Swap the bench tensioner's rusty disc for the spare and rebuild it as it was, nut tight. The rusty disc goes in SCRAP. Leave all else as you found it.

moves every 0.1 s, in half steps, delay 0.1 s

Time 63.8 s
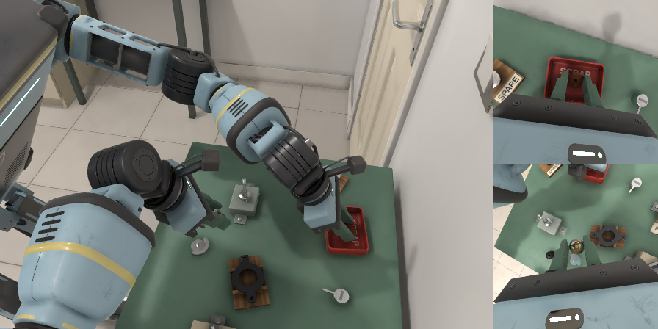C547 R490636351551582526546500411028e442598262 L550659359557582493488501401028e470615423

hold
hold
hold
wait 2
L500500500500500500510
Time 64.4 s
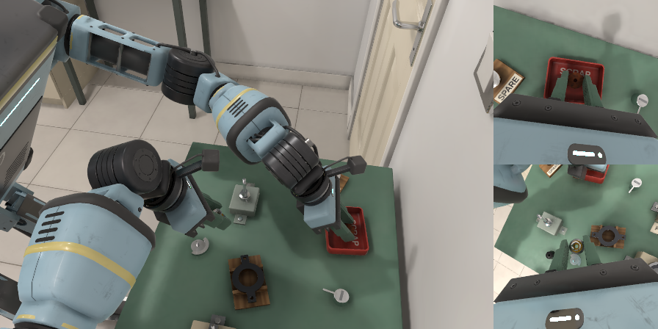C547 R490636351551582526546500411028e442598262 L550659359557582493488501401028e470615422

L500500500500500500509
hold
hold
L500496500
L500482500
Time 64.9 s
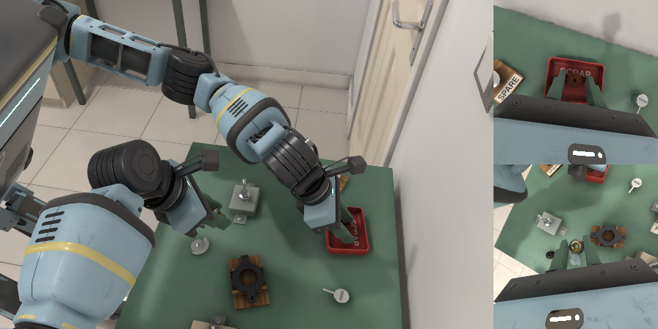C547 R490636351551582526546500411028e442598262 L550659359557582493488501401037e470615423

L500460502
L500434508
L500418520500500500503
L499420543500504500500
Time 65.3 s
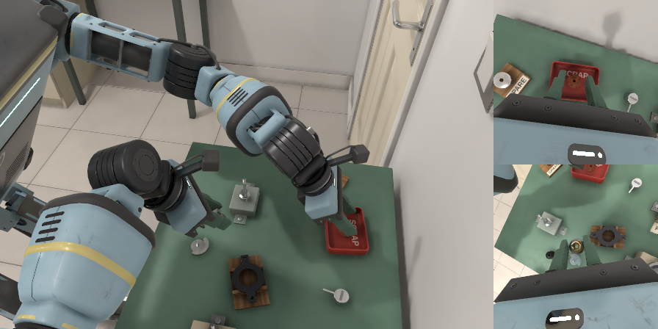C547 R490636351551582526546500411028e442598262 L550650359557582493488501401037e471611424

L499432566500508500508
L497464586500514502500
L497494596498516502513
L497516596498516500500
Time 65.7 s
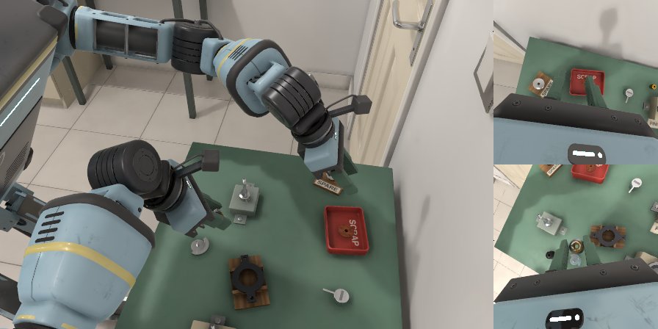C547 R490636351551582526546500411028e442598262 L550636373557582490481501402037e474607439

L498528580500514500500
L499548553
L499558527500504500500
L499554515
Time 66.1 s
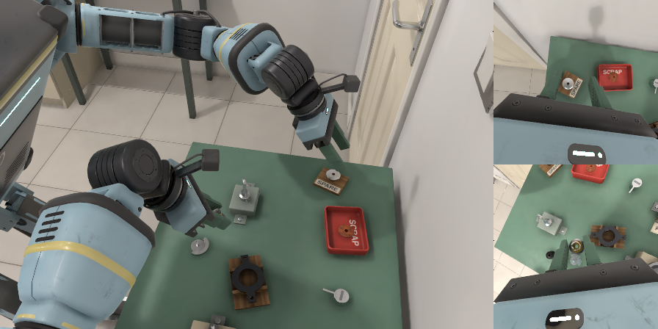C547 R490636351551582526546500411028e442598262 L549642390556582484472500404050e470613457

L500538508
L500518502
hold
hold
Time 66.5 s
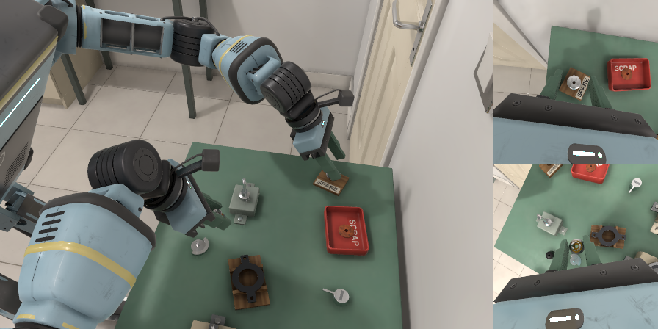C547 R490636351551582526546500411028e442598262 L549650392556582484471500404050e469617459

hold
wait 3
L498514500500500500494
L496528499
L496532501
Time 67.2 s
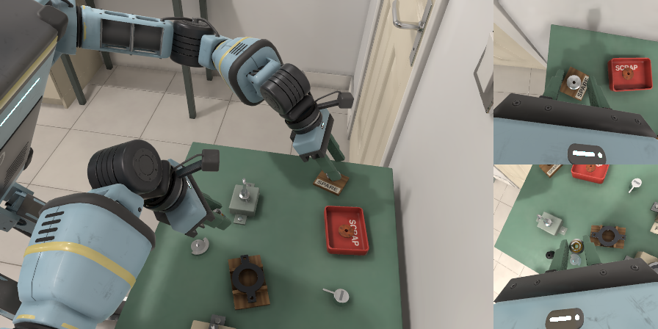C547 R490636351551582526546500411028e442598262 L549653392555582484471500404044e469617459

L498522500
L500512500
L500504500
hold
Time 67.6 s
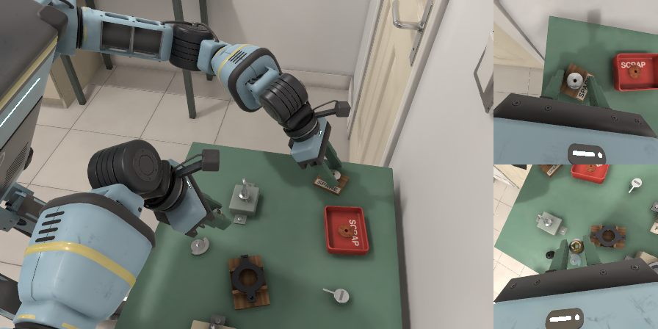C547 R490636351551582526546500411028e442598262 L548657392556582484471500404044e468620459

L500500500500500500460
L500500500500500500460
L500500500500500500460
L500500500500500500471
hold
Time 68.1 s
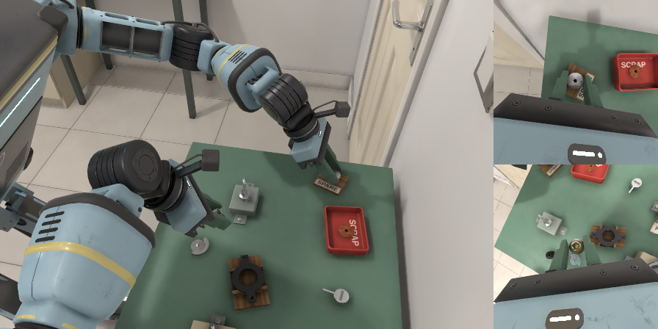C547 R490636351551582526546500411028e442598262 L548657392556582484471500404028e468620459

hold
L500484500
L500466500
L496444499
L485428495
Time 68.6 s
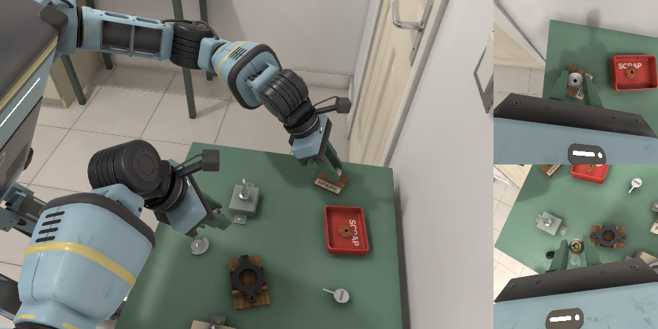C547 R490636351551582526546500411028e442598262 L548653392556582484471500404028e468618459

L465422489500502502500
L445432481500506502500e503470516
L423460475500510500500
L408486470500514500500
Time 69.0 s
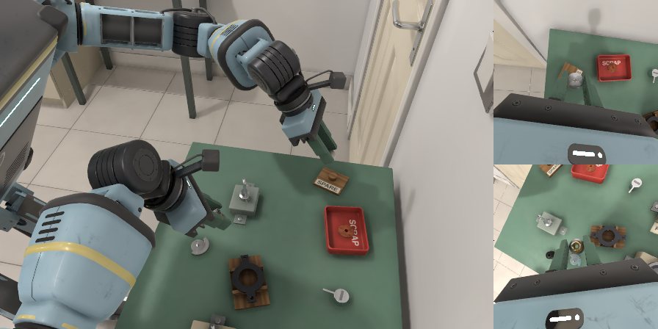C547 R490636351551582526546500411028e442598262 L541638390555582483469500405028e469612462

L403500467500514502500
L403502465500514502500
L403502467500514502500
L404504468500516502500
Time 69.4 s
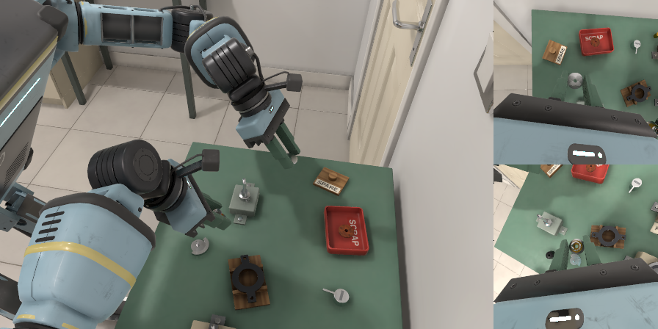C547 R490636351551582526546500411028e442598262 L520635383553582477460501408028e468613465

L419508474500514500500
L436514478498510500500
L465520487
L489522494500502502500
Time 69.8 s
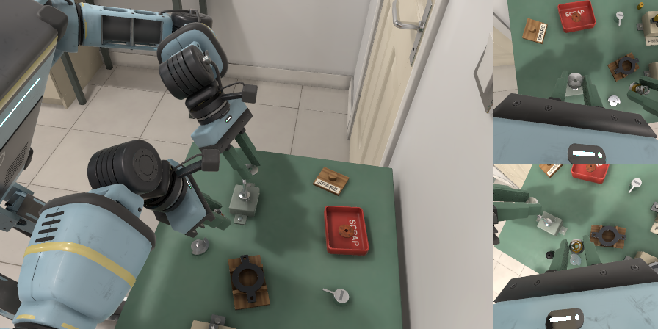C547 R490636351551582526546500411028e442598262 L503637377551582472451500413028e467616465

L498514498
hold
hold
L500502500
L500506500
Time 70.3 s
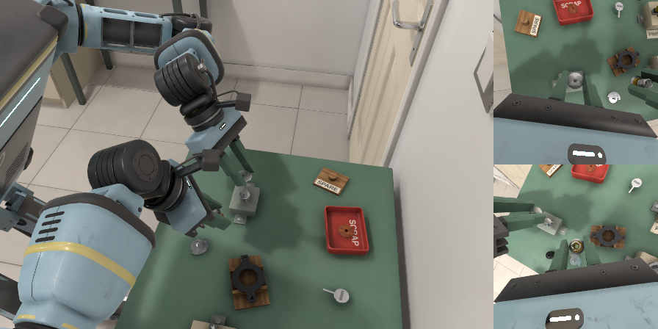C547 R490636351551582526546500411028e442598262 L501640376550582472450500413028e467617465

L500510500
L500510502
L500510502
L500510500
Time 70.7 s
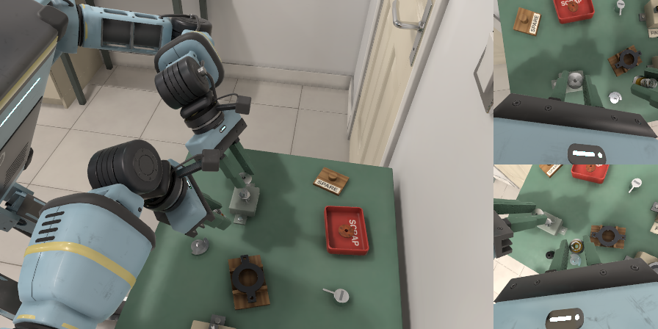C547 R490636351551582526546500411028e442598262 L501642376550582472450500413028e466618465

L500512498
L500512500
L500510500
L500510500
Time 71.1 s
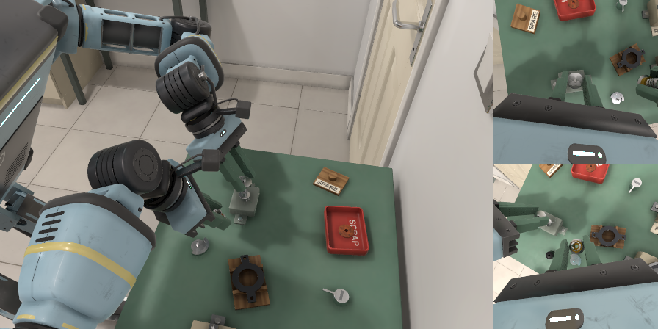C547 R490636351551582526546500411028e442598262 L501644376550582472450500413028e466620466

L500510500
L500510500
L500512500
L500512500
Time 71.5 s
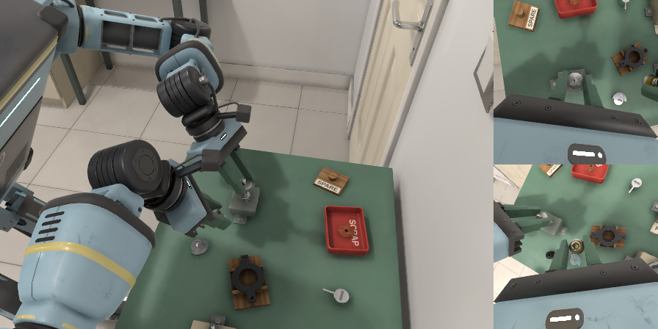C547 R490636351551582526546500411028e442598262 L501646376550582472450500413028e465621466

L500510500
L500510500
L500512500
L500512500
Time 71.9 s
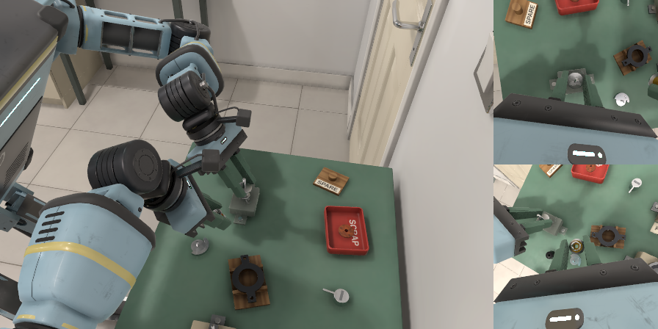C547 R490636351551582526546500411028e442598262 L501649376550582472450500413028e465622466

L500510500
L500510500
L500510500
L500500500500500500500
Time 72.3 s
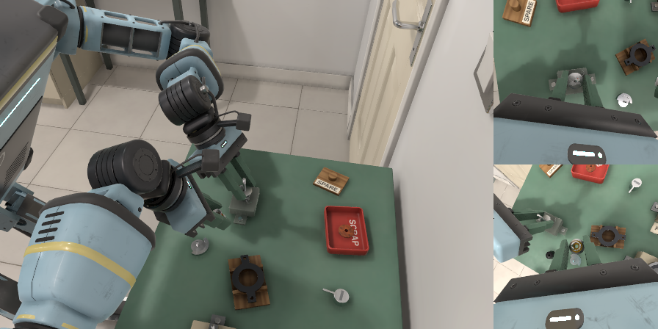C547 R490636351551582526546500411028e442598262 L501651376550582472450500413028e464623466

hold
hold
hold
hold
hold
